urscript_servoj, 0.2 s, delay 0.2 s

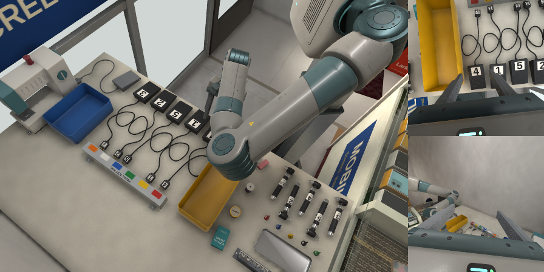R joints 51 32 -15 88 -64 82 -41, 659 -154 527, 3 99 -13, 99 -4 -14, 128. L joints 65 30 -103 134 50 -104 -22, 395 158 130, 19 23 -96, 78 -62 0, 79. Torso joints 925. Camera 553 672 966, -11 -47 -87, -99 11 6
servoj([0.8827, 0.5563, -0.2650, 1.5284, -1.1115, 1.4379, -0.7090]) # right
rq_move(0) # right
servoj([1.1365, 0.5273, -1.8061, 2.3462, 0.8708, -1.8080, -0.3786]) # left
rq_move(97) # left
set_torso([0.925])

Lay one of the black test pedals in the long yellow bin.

servoj([0.8826, 0.5565, -0.2648, 1.5276, -1.1112, 1.4383, -0.7098]) # right
servoj([1.1302, 0.4913, -1.8498, 2.3290, 0.8525, -1.7925, -0.3393]) # left
rq_move(89) # left
